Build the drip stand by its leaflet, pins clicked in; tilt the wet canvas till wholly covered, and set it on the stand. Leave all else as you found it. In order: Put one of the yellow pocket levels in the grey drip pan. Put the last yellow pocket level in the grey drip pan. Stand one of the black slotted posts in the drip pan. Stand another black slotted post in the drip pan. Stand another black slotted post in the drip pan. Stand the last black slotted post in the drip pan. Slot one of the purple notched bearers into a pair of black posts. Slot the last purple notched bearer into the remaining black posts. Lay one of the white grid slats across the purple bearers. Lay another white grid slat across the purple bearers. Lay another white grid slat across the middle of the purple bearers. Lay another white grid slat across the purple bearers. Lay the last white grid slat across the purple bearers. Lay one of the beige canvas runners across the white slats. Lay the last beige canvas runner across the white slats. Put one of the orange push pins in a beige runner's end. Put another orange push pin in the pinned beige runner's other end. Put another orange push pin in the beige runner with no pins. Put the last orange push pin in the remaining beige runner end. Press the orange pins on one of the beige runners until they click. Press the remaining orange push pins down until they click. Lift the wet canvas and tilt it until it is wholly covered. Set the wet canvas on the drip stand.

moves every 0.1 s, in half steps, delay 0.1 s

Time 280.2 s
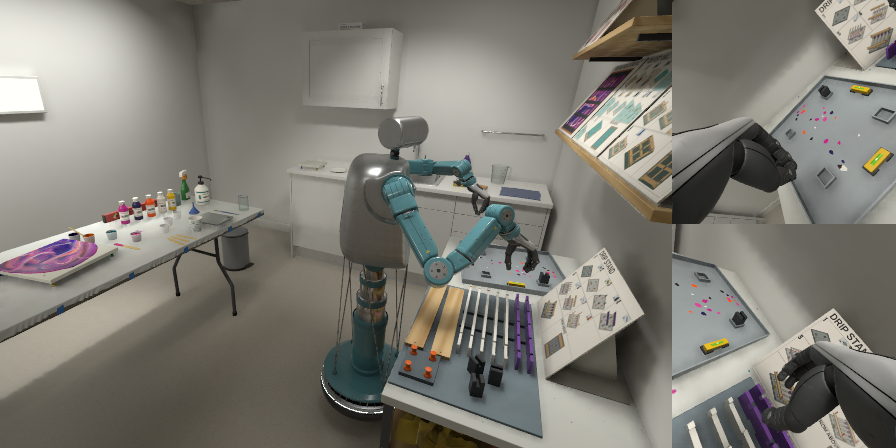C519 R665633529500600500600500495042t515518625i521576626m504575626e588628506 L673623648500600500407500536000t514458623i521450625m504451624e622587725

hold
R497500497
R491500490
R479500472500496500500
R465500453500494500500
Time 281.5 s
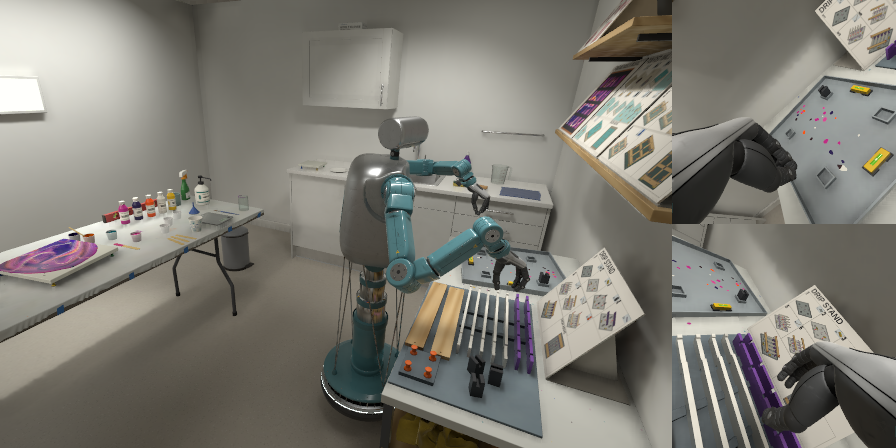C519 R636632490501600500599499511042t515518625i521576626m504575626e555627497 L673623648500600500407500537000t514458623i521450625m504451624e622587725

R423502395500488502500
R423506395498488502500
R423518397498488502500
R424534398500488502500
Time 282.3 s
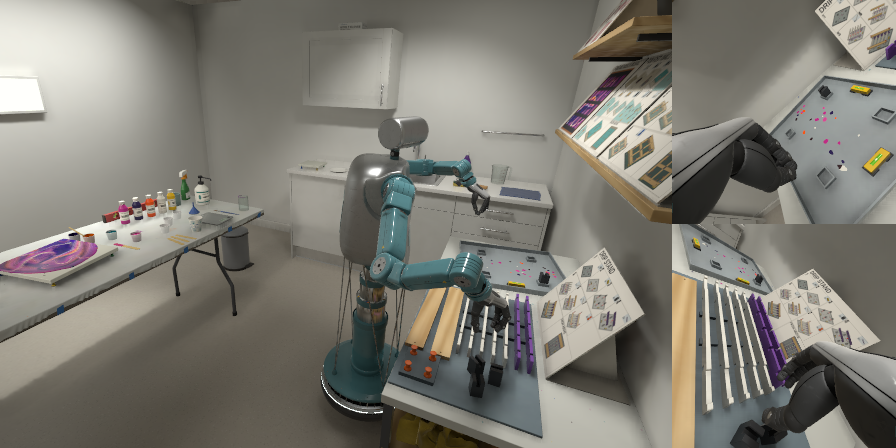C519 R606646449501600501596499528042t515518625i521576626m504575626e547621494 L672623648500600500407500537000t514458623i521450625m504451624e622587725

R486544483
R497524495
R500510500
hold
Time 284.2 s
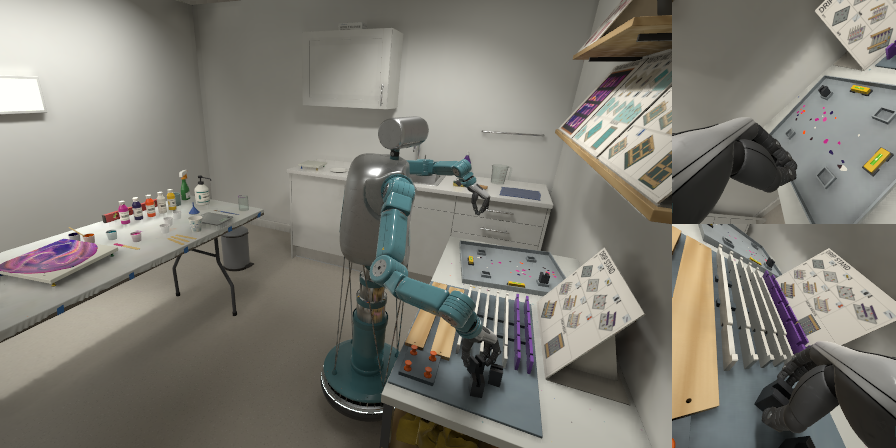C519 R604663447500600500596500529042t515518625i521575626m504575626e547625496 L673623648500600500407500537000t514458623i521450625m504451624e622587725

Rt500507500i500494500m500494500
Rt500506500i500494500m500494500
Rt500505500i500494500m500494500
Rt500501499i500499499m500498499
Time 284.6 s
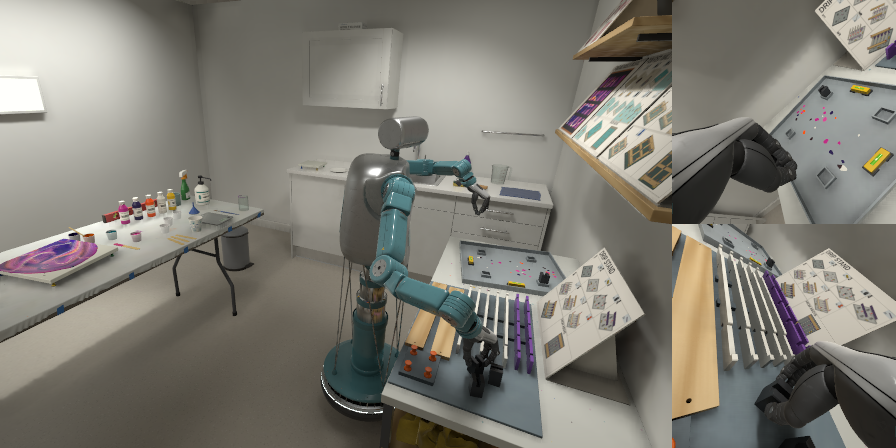C519 R604663447500600500596500529028t515526625i521568626m504568626e547625496 L673623648500600500407500536000t514458623i521450625m504451624e622587725

Rt500506498i499497499m500498499
Rt501512497i499494498m500497498
Rt501515496i499492498m500496498
Ri500492498
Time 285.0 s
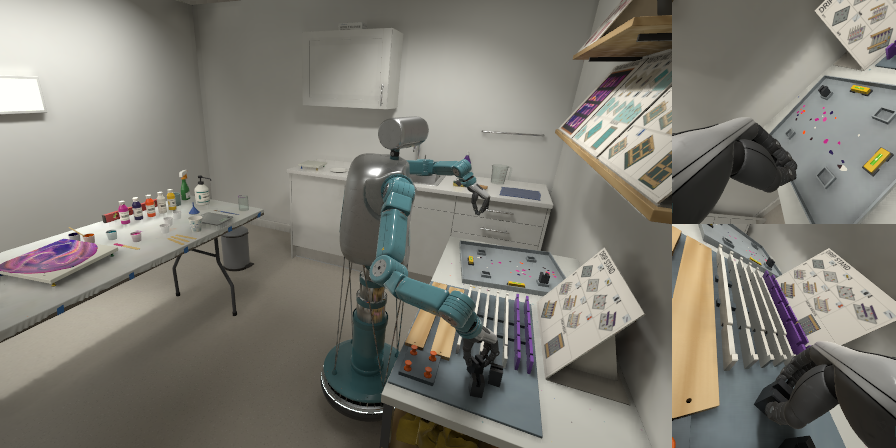C519 R604663447500600500596500529026t516527624i521567625m504567626e547625496 L673623648500600500407500537000t514458623i521450625m504451624e622587725

R500496500i500491498m500495498
R500490500
R500472500
R500448500
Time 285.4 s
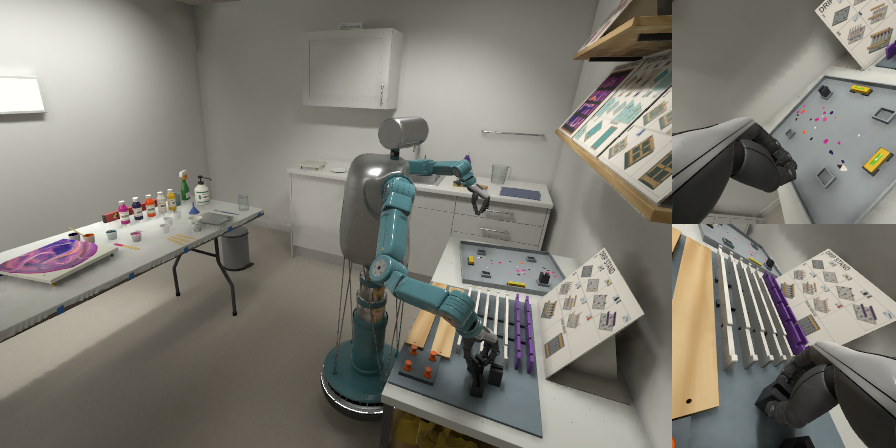C519 R604662447500600500596500529025t516527624i521567625m504567625e547624496 L673623648500600500407500537000t514458623i521450625m504451624e622587725

R502434502
R505432503
R514448515
R528470533
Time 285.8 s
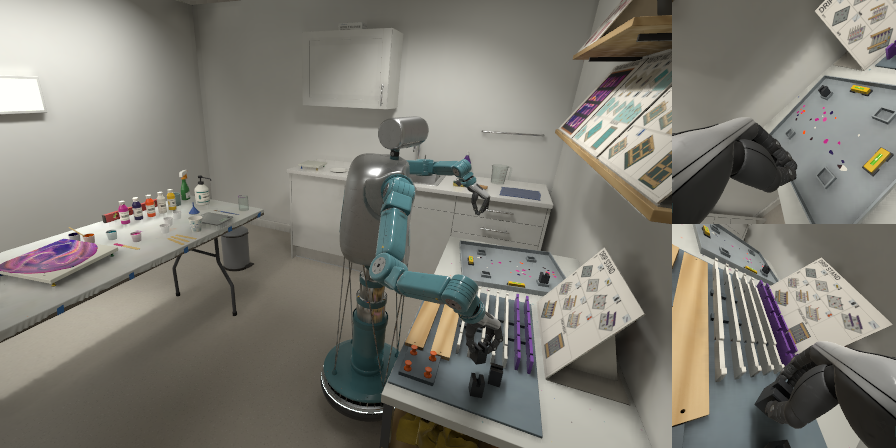C519 R605649447500600500596500528025t516527624i521567625m504567625e547621494 L672623648500600500407500537000t514458623i521450625m504451624e622587725

R545488553
R562496574500502500500
R572500590500504500500
R576500600502506500500t500513497
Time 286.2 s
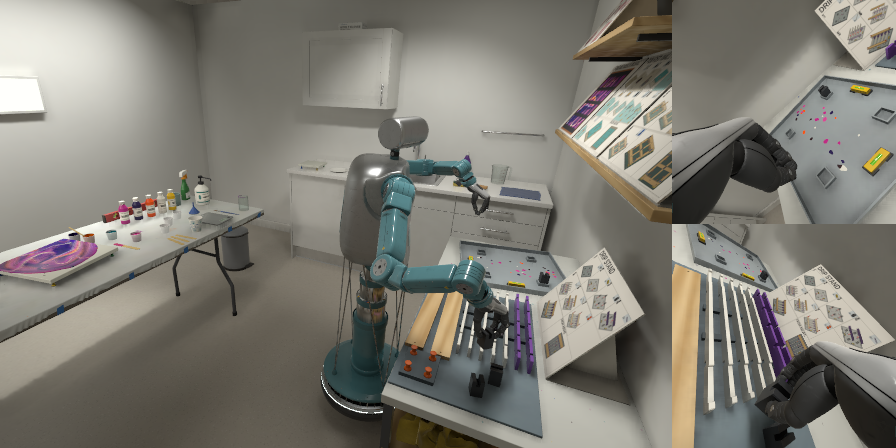C519 R615646460500600500596501528025t516527624i521567625m504567625e548626497 L672623648500600500407500536000t514458623i521450625m504451624e622587725

R577500603502506498500
R574500608502508498500e527532527
R570500611502508500500e531530528
R569500612502510500500e534526525
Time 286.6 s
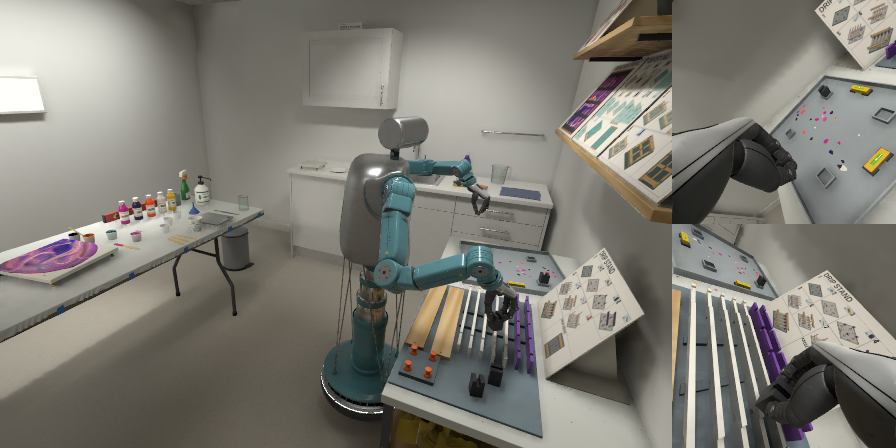C519 R630646481500600500597500522025t515527624i521567625m504567625e553632502 L673623648500600500407500536000t514458623i521450625m504451624e622587724

R565500612500510498500e536524523
R561500613500512498500e540524524
R557500616502512500500e547522528
R555500617502514500500e555522533
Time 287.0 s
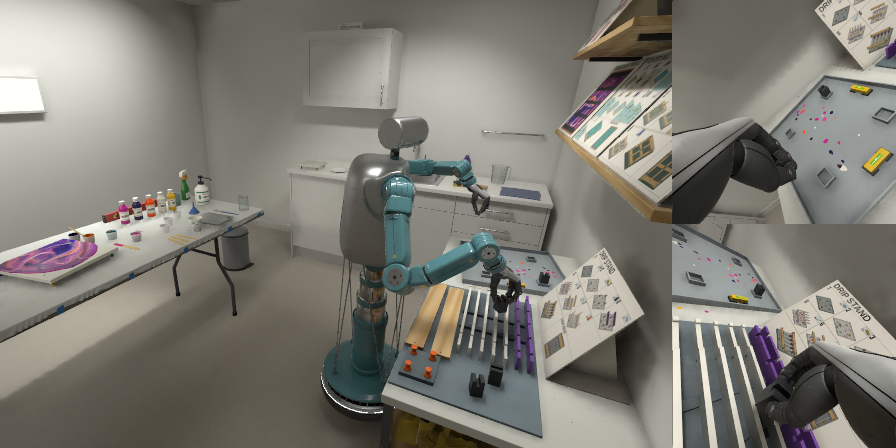C519 R643646505500600499599501515025t515527624i521567625m504567625e562637507 L673623648500600500407500536000t514458623i521450625m504451624e622587724

R552500619502514498500e560522540
R548500620502516498500e566524546
R546498621502516500500e570522556
R542498622500516500500
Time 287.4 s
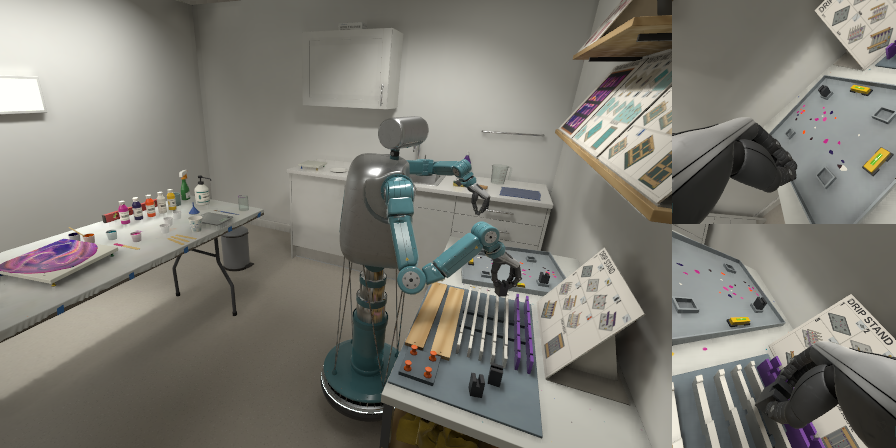C519 R655646533500600500600500502025t515527624i521567625m504567625e576641517 L673623648500600500407500536000t514458623i521450625m504451624e622587725

R539498625500518500500
R535500625500518500500
R531502626500518500500
R529504627502520500500e556500582
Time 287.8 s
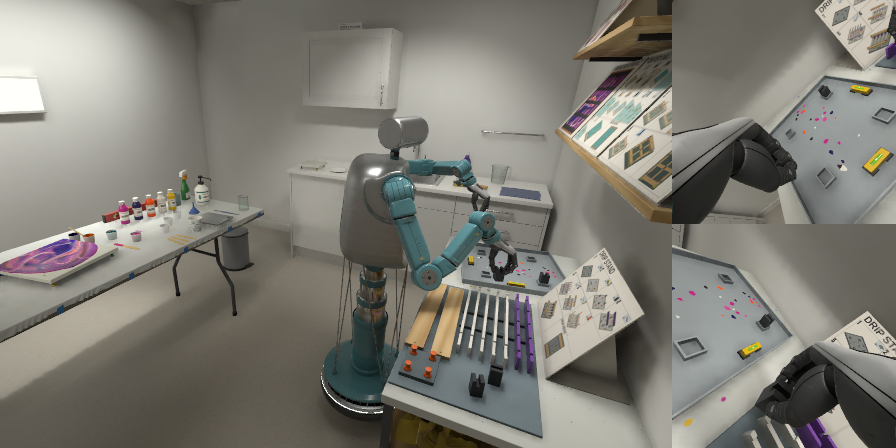C519 R662646556499600500600500491025t515527624i521567625m504567625e590644533 L673623648500600500407500536000t514458623i521450625m504451624e622587724

R525514626502520498500e553488554
R521530618500518498500e551478527
R514546597500516500500e542478515
R510554572502512500500e520490518
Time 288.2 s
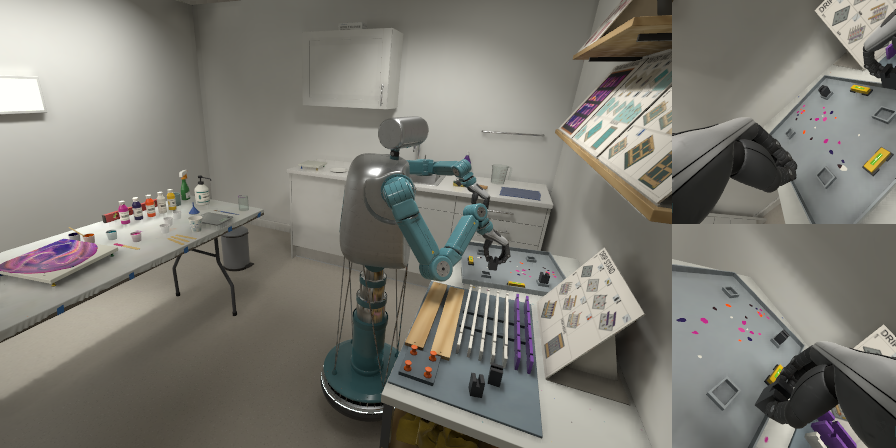C519 R667651581500600499597500477025t515527624i521567625m504567625e601640542 L673623648500600500407500536000t514458623i521450625m504451624e622587724

R506548544502508500500
R501532522
R500516508
hold
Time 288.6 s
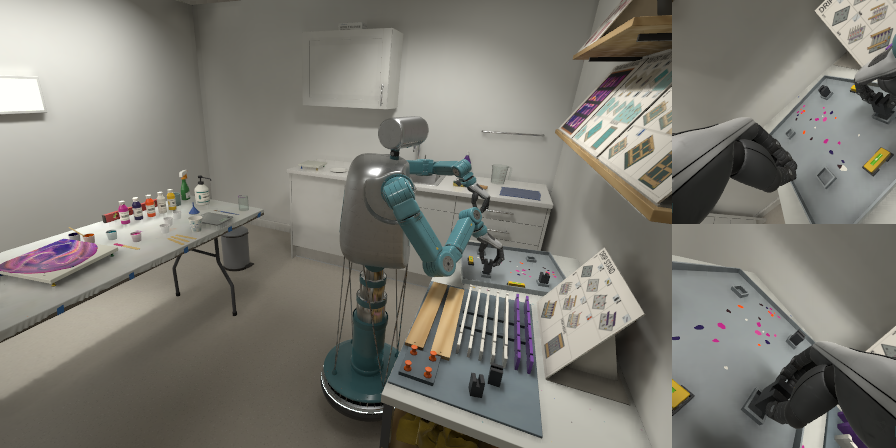C519 R668659589500600500596500472025t515527624i521567625m504567625e600640545 L672623648500600500407500537000t514458623i521450625m504451624e622587725

hold
hold
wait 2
R500502500
R500502500502498500500
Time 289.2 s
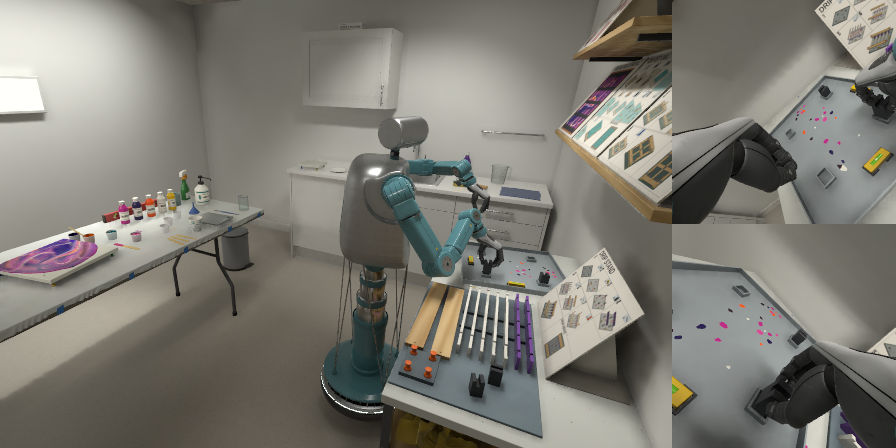C519 R668659589500600500596500472025t515527624i521567625m504567625e600641545 L673623648500600500407500537000t514458623i521450625m504451624e622587725

R500502498504498501500
R500502498
R500504500502500500500
R500506500
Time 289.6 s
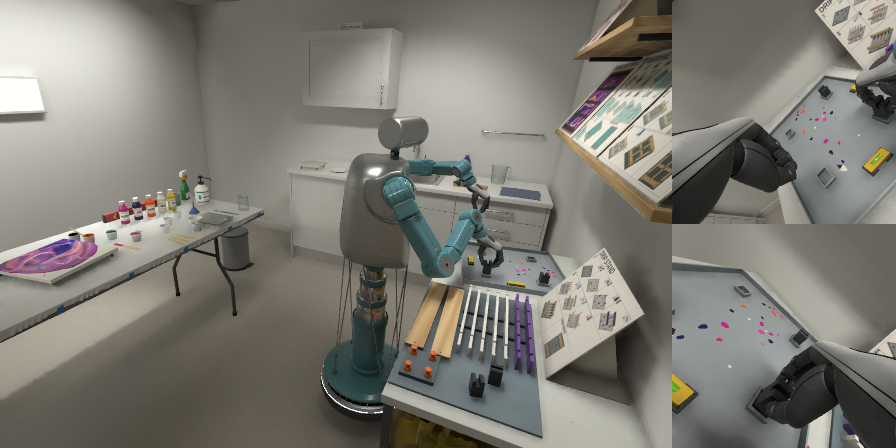C519 R667660589500600502596501473025t515527624i521567625m504567625e599641544 L673623648500600500407500536000t514458623i521450625m504451624e622587725

R500510500
R500512500
R500518500
R500520500
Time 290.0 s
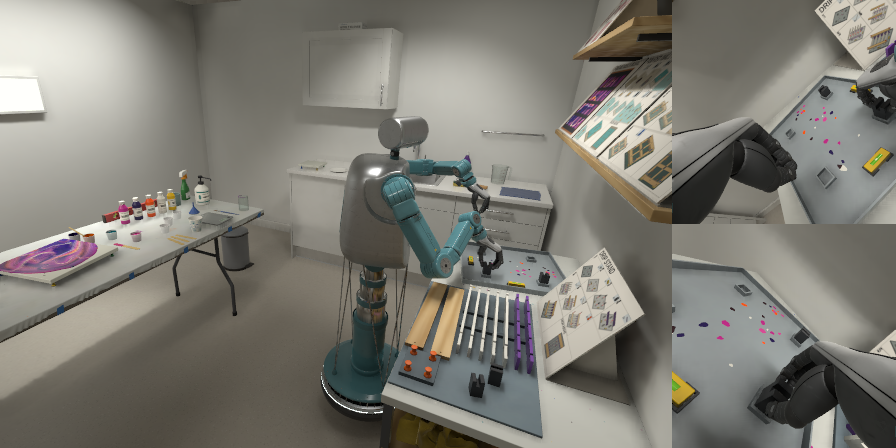C519 R668663589500600502596501473025t515527624i521567625m504567625e598642544 L673623648500600500407500536000t514458623i521450625m504451624e622587725

R498514500
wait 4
R500502500t500507499i500496499m500498500
Rt499500500i500499500m500499500
Rt500499500i500501500m500501500
Rt500499500i500502500m500502500
Rt500498500i500502500m500503500
